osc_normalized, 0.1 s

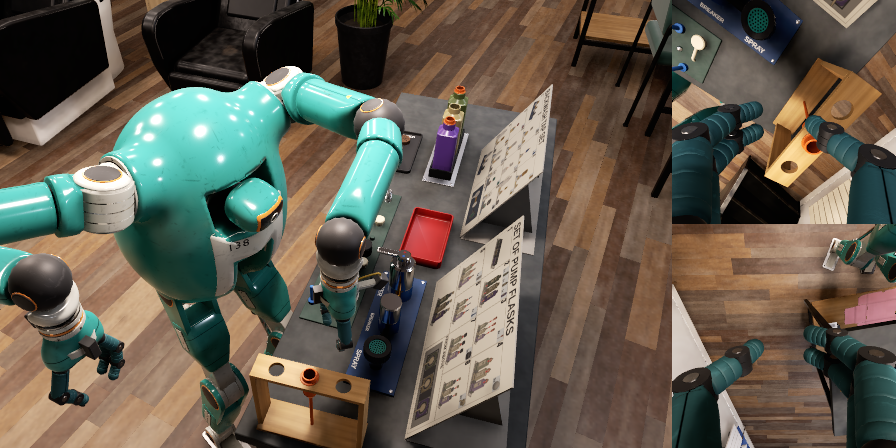R 269 -434 1092, 0 0 -100, -26 97 0, 36, tips 0 -27 145, 12 26 147, -12 26 147. L 460 -87 1045, -5 3 -100, 83 -56 -6, 38, tips 0 28 145, 12 -27 146, -12 -27 146. Base. Camera 854 -539 1866, -48 55 -69, 75 66 0

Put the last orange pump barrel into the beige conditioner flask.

[0.000, 0.000, 0.000, 0.000, 0.000, 0.000, 0.43, 0.000, 0.000, 0.000, 0.000, 0.000, 0.000, 0.000, 0.000, 0.000, 0.000, 0.000, 0.000, 0.000, 0.000, 0.000, 0.41, 0.000, 0.000, 0.000, 0.000, 0.000, 0.000, 0.000, 0.000, 0.000, 0.011, -0.063, -0.032]
